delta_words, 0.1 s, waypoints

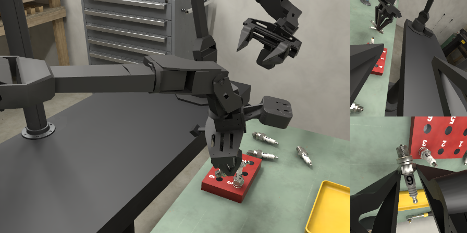R 109 411 534, 25 96 13, 14 -17 98, 22. L 181 284 795, -63 25 -74, -78 -24 58, 66. Camera 514, 0 49 87, 100 0 0

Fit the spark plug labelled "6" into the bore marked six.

R left 3 up 2 away 17 tipnear 2 ccw 3 tipright 12 close 5 L right 0 tipaway 0
